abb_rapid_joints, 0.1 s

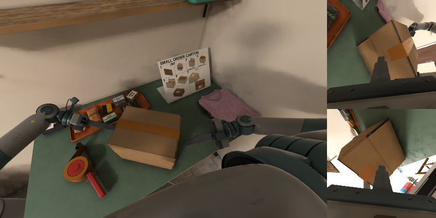R joints -52 76 6 134 139 -29 -144, 286 -221 942, 20 92 -35, -79 -7 -61, 0. L joints 50 46 -63 98 -57 70 -12, 495 100 945, -34 -81 -48, -52 -26 81, 0. Torso joints 765. Base. Head -22 52. Camera 122 -29 1483, 57 -23 -79, -37 -93 0
T_ROB_R: MoveAbsJ [-52.0,76.1,5.8,134.4,139.2,-29.2,-144.5], vmax, fine, tool0;
T_ROB_R: g_MoveTo 0.0;
T_ROB_L: MoveAbsJ [49.6,46.3,-62.8,97.9,-57.2,69.9,-11.8], vmax, fine, tool0;
T_ROB_L: g_MoveTo 0.0;
Set_torso [765.2];
Set_base [0.0,0.0,0.0];
Set_head [-22.0,51.9];

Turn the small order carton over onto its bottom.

T_ROB_R: MoveAbsJ [-36.5,77.0,-8.8,135.4,134.6,-25.3,-138.4], vmax, fine, tool0;
T_ROB_L: MoveAbsJ [49.4,45.7,-63.4,99.9,-58.3,68.2,-10.1], vmax, fine, tool0;
Set_base [0.1,0.0,0.0];
